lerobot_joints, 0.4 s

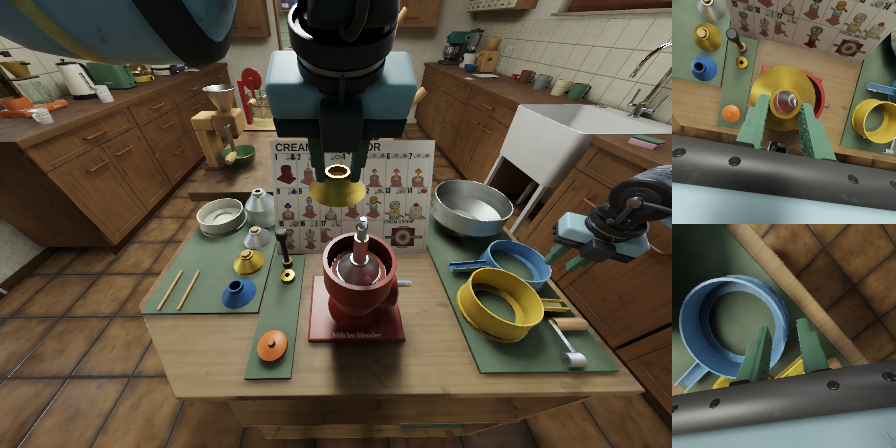R joints 129 73 -105 94 -96 78 52, 522 -503 891, 15 -10 -98, -50 -86 1, 28. L joints 152 13 -85 98 -79 97 86, 459 -3 1151, 38 1 -92, 1 -100 -1, 32. Torso joints 378. Base. Head 0 42. Camera 208 0 1287, 74 0 -67, 0 -100 0
{"right_j1.pos": 129.5, "right_j2.pos": 72.9, "right_j3.pos": -105.4, "right_j4.pos": 94.0, "right_j5.pos": -95.8, "right_j6.pos": 78.2, "right_j7.pos": 52.0, "right_grip.pos": 26, "left_j1.pos": 151.6, "left_j2.pos": 12.9, "left_j3.pos": -84.7, "left_j4.pos": 98.0, "left_j5.pos": -79.4, "left_j6.pos": 96.6, "left_j7.pos": 86.4, "left_grip.pos": 29, "t1.pos": 378.5, "forward.pos": 0.0, "left.pos": 0.0, "turn_left.pos": 0.0, "pan.pos": -0.1, "tilt.pos": 41.9}

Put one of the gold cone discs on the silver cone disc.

{"right_j1.pos": 129.3, "right_j2.pos": 72.9, "right_j3.pos": -105.4, "right_j4.pos": 94.0, "right_j5.pos": -95.8, "right_j6.pos": 78.1, "right_j7.pos": 52.0, "right_grip.pos": 26, "left_j1.pos": 149.1, "left_j2.pos": 7.4, "left_j3.pos": -88.2, "left_j4.pos": 97.9, "left_j5.pos": -82.4, "left_j6.pos": 92.1, "left_j7.pos": 91.1, "left_grip.pos": 24, "t1.pos": 379.4, "forward.pos": -0.1, "left.pos": 0.0, "turn_left.pos": 0.0, "pan.pos": -0.1, "tilt.pos": 41.9}
